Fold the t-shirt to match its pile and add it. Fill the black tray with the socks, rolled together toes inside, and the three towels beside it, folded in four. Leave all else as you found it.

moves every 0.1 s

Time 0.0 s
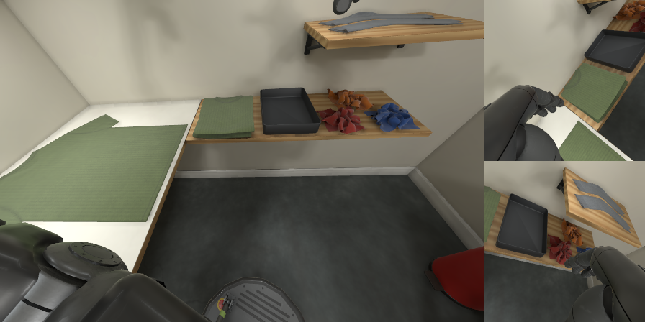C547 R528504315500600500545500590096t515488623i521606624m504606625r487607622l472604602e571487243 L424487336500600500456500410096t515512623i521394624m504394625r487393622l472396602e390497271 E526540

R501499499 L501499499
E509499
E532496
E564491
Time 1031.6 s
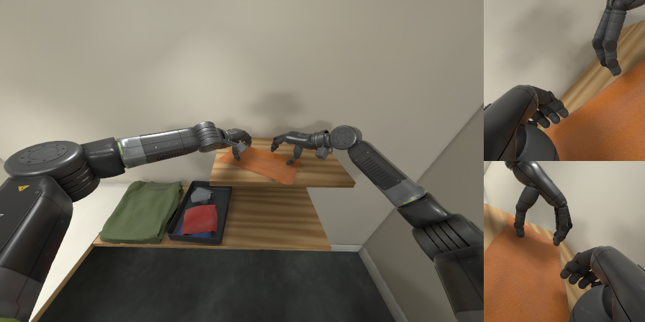C535 R537586379467590529432456559062t515508625i521585626m504585625r488586622l473588609e606581290 L500587389522591535451542423062t514492624i521415625m504415626r487414621l472412609e412548308 E500535

R494503497500503501500 L496502512501502500500
R492503497500504501500t503497499 L496502515501503499500t500502500
R490504496500504500500 L496502516501504499500
R489504495500505500500 L497503516501504499500
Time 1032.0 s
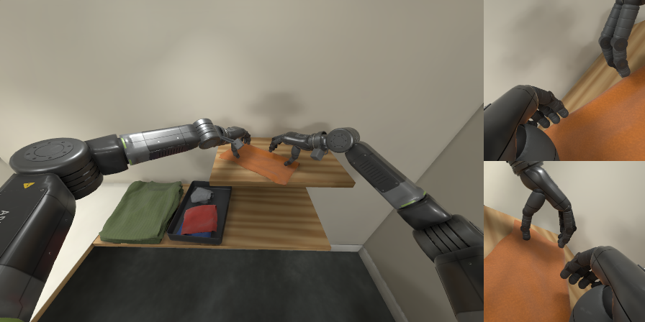C535 R535587379468590530435456562062t515508624i521585626m504585625r488586622l473588609e606582290 L500587394524591534448542425062t515492624i521415625m504415626r487414621l472412609e415547309 E500535

R488504494500505501500 L498503517501504500500
R487503494500505501500 L498503518501504500500
R486503493500505500500t502496501 L499503518501504500500
R484503491500505500500 L500503517501505499500
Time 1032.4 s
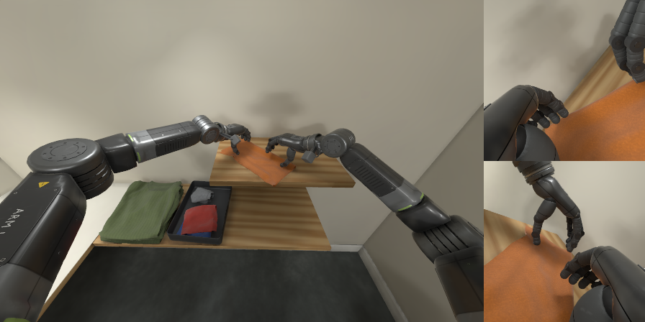C535 R531587377470590532439456565061t515509624i521585626m504585625r488586622l473588609e606582290 L500587400526591533445542428062t515492624i521415625m504415626r487414621l472412609e419549311 E500535

R483503490500505500500 L500503515501505499500
R483504490500505501500 L500503513501504499500
R484504490500505501500 L501503510501504500500
R484504489499504501500 L501503508501504500500t499502500
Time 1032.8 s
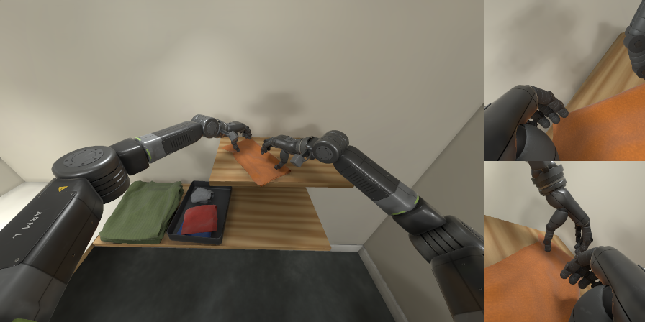C535 R526587374472590534443456569061t515509624i521585626m504585625r488586622l473588609e605583290 L501587405528590532441543432062t515492624i521415625m504415626r487414621l472412609e425554313 E500535

R484504489499504500500t503495500 L502503506501504500500
R484504490500504500500 L503503505501504499500
R484503490500504500500t503494500 L503503503501504499500
R484503490500504500500 L503503502501504499500t499502500
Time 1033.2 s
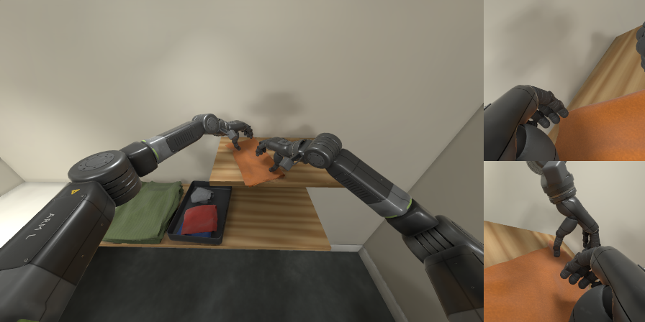C535 R520587370474590536448456573061t515509624i521585626m504585625r488586622l473588609e602585292 L502587408530590531437543436062t514492624i521415625m504415626r487414621l472412609e429557313 E500535

R484503489500504500500 L503503501501504499500
R484504490500504501500 L504503500501503499500
R485504491500503501500 L504503500501503500500t500501500
R487503492500503500500t504494500 L504503500500503500500
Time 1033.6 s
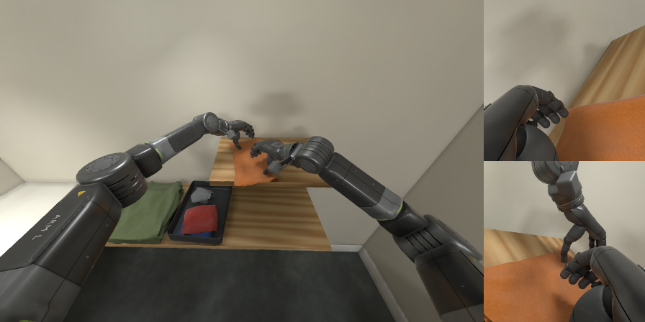C535 R515587367476590537451456575061t515509624i521585626m504585625r488586622l473588609e599586293 L504587408532590530434544439062t513492624i521415625m504415626r487414621l472412609e432559314 E500535

R490504494 Lt501501500
R492504495500502500500 L503503499t502501500
L501502499501501499500
L501502499
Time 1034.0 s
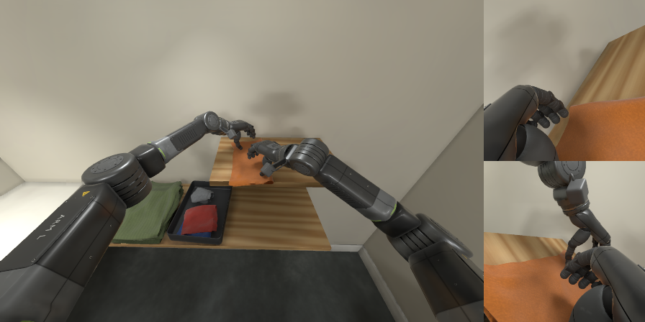C535 R512587365477590538453456577061t515509624i521585626m504585625r488586622l473588609e597587294 L505587408533590529433544440062t513492624i521415625m504415626r487414621l472412609e433559314 E500535

Rt504493500 Lt503501500
hold
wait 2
R498497498e501496501 L500496498t502502501
R499492497 L500490496500499500500
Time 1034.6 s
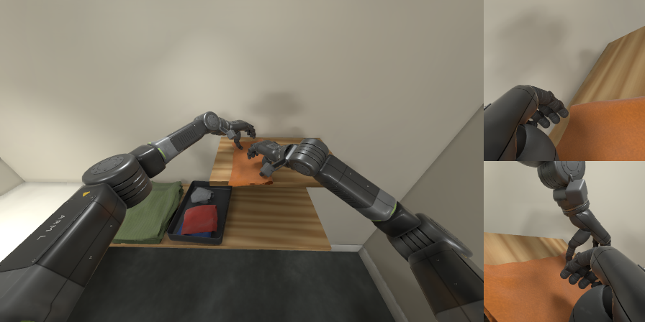C535 R512586365477590537453456577063t516508624i521585626m504585625r488586622l473588609e597586294 L505587408533590529433544440061t515491624i521415625m504415626r487414621l472412609e433559314 E500535

R501490495 L497487490500497500500t502502501
R504491491t498502500 L494487483500495500500t499500500e474481496
R506493488t497505500 L491489475500494500500t499499500
R509495486500501501500 L488491469500494500500
